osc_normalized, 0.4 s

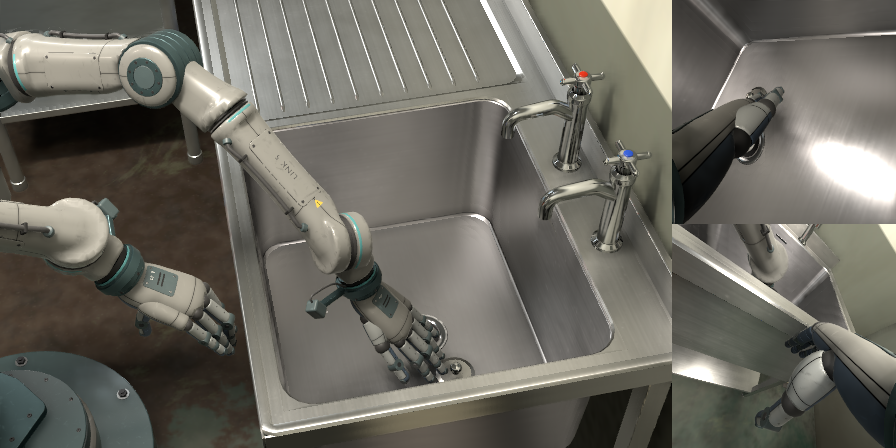R 499 0 205, 0 0 -100, 95 32 0, 93, tips 15 -10 122, 21 103 119, 4 105 123, -13 105 119, -28 101 98. L 683 179 17, -27 -1 -96, -96 -3 27, 28, tips 55 -104 74, 27 -140 92, 4 -153 93, -17 -141 93, -40 -121 80. Camera 1021 -629 1252, -29 61 -73, 92 40 -3

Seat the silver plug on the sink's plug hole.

[0.000, 0.000, 0.000, 0.000, 0.000, 0.000, -1.00, 0.000, 0.000, 0.000, 0.000, 0.000, 0.000, 0.000, 0.000, 0.000, 0.000, 0.000, 0.000, 0.000, 0.000, 0.000, -0.142, -0.035, 0.045, -0.001, 0.099, 0.003, 0.73, 0.000, 0.000, 0.000, 0.000, 0.000, 0.000, 0.000, 0.015, 0.017, 0.000, 0.000, 0.000, 0.000, 0.000, 0.000]
